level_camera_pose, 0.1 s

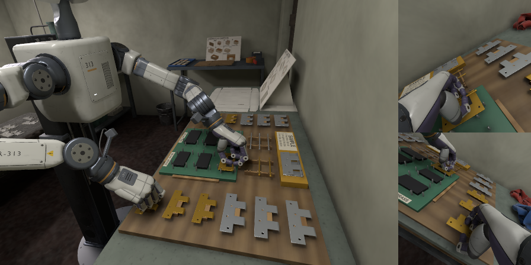R -170 433 460, 4 97 24, 99 1 -17, 13, tips 17 27 107, 17 66 108, 6 44 74, -10 40 66, -21 39 60. L 84 421 583, -1 97 -26, -95 7 31, 0, tips 18 -39 106, 19 -54 108, 7 -44 67, -10 -41 60, -21 -40 55. Base. Camera 1296, -3 45 89, 100 6 0
R457608365504597524599501483013t500500500i500500500m500500500r500500500l500500500 L521605396499597474405507531000t500500500i500500500m500500500r500500500l500500500 B500500500

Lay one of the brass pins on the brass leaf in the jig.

R457608365504597524599501483007t501506497i501494497m500500498r500500498l500500498 Lt499501500i500499500
